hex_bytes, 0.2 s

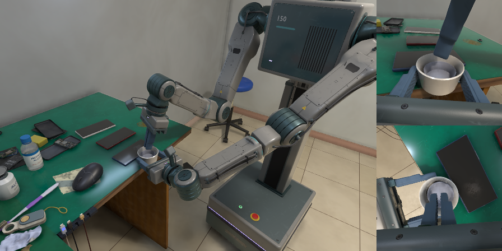R -111 470 634, -21 97 -12, -52 0 86, 5. L -107 516 625, -64 17 75, 76 0 65, 67. Camera 533, 3 52 85, 100 -5 0

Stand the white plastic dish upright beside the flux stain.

7DF809879800800800EEA8008008008008008006D1
